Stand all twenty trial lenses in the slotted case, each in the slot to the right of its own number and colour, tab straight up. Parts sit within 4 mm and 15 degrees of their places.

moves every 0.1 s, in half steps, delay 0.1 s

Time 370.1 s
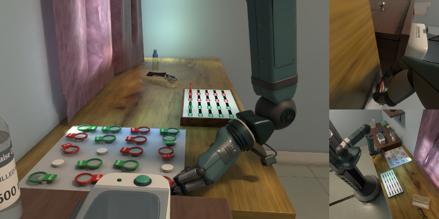C519 R507583379427560532459499409019t515524624i515571625m507544574e547460387

Rt500499500i500501500m500500501
Rt500504500i500496500m500500499
Rt500499501i500501501m500500501
Rt500504500i500496500m500500499
Rt500497500i500502500m500500501
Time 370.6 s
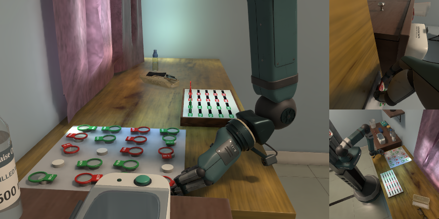C519 R507583379428561532459499409014t515527624i515568625m506543573e547460387

R498502499499500502500t500497500
R496502498498500504500t500503500i500497500
R498502499498500504500t500504500i500497500
hold
R500500500t500503500i500497500
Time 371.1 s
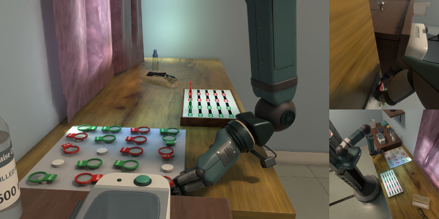C519 R506583379426560531459497409012t515528624i516566625m506543574e547461387

Rt500503500i500497500
hold
Rt500501500i500499500
Rt500505499i500495499m500500499
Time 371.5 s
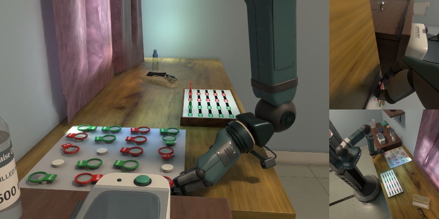C519 R506583378426560531459497409009t515530624i515565625m506543574e547461387

Rt500508497i501491497m500500497
Rt500509497
R500498500t501510497i502490497m500500497
R500488500i501491498m500500497
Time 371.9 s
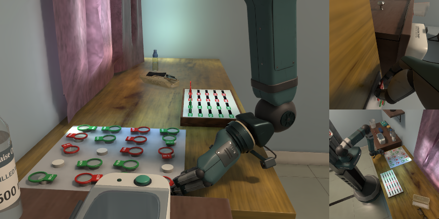C519 R506583378426560531459497409008t515531624i515563625m506544571e547461387

R501470503m500500497
R502432514496506498500m500500497
R505402533489514495500
R508412569478528490500m500500497
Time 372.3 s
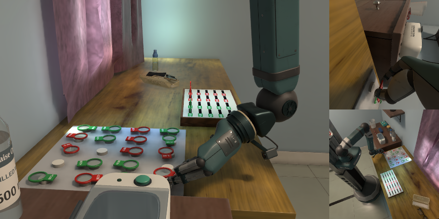C519 R506575380427561531458496409008t515531624i515563625m507544568e549453388

R513438604469544486500
R513460622464552486500
R515472629461556489500m500501497
R516482632460560491500
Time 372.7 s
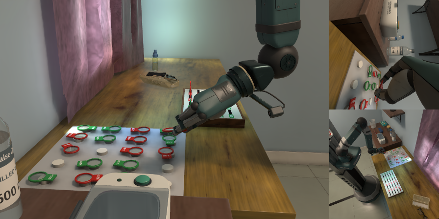C519 R510561399443574536433483428008t515531624i515563625m507544565e553436403

R517488634459562493500
R518494635460562495500
R518496637460564497500
R519498638460564502500
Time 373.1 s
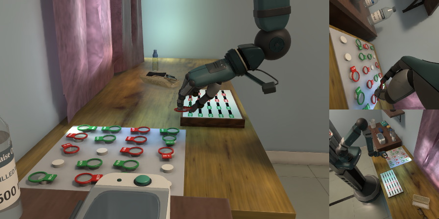C519 R515558427463587532408472472008t515531624i515563625m507545563e555431422

R519500638461564504500
R521500639462564507500
R523500640463564510500
R525500640464564512500
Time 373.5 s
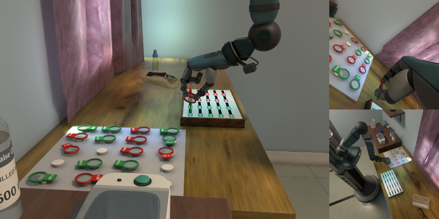C519 R519558454473594518409469527008t515531624i515563625m507545563e561429441

R527502641463564514500
R526502639465562515500
R528502639468560518500
R528502638470558519500
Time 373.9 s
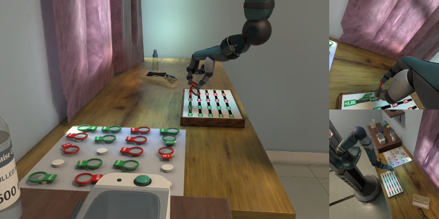C519 R524558483468595505436475572008t515531624i515563625m507545563e570429456

R528504638469556521500
R530506638471556522500
R531508637472554523500
R531514632474552524500
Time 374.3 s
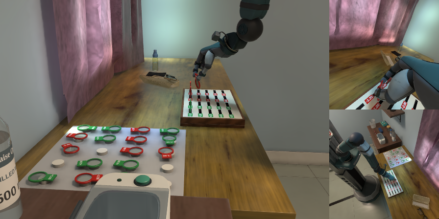C519 R529559511454589499476488596008t515531624i515563625m507545563e578432468

R529520622477548523500
R521534581486532516500
R512542536495514506500
R506530511
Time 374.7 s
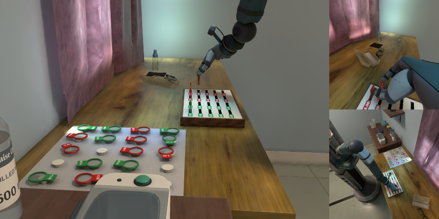C519 R533563535440580502509504599008t515531624i515563625m507545563e583439478

hold
hold
hold
R502506501
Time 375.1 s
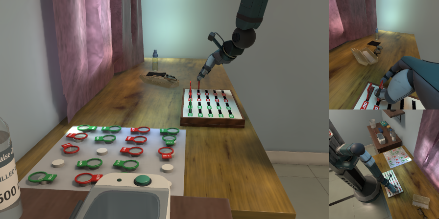C519 R534566536440580503511505599008t515531624i515563625m507545563e582443479

R500512500498500499500
R500518500
R500522500
R500520500
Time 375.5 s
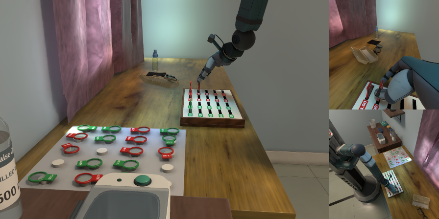C519 R534569536441580502511505599008t515531624i515563625m507545563e582445480

R500516500t500507498i501493498
R500508500t500502499i500498499
Rt500499500i500501500
Rt500497500i500503500
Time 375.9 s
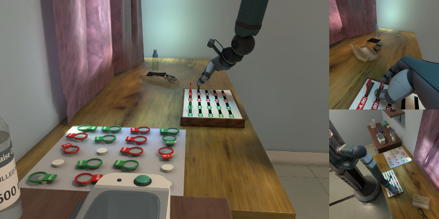C519 R534572536440580502511505599009t515531624i515564625m507545563e581448481

Rt500496500i500504500
hold
Rt500497500m500499503
Ri500501500m500499507
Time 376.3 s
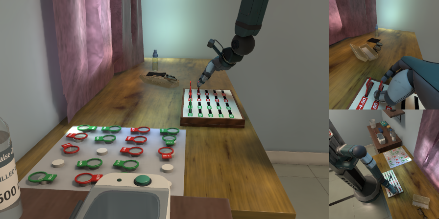C519 R534572536440580502511505599015t515527624i515568625m507545563e581448481

Ri500501500m500498507
Rt500499500m500499507
Rm500500502
Rm500500502
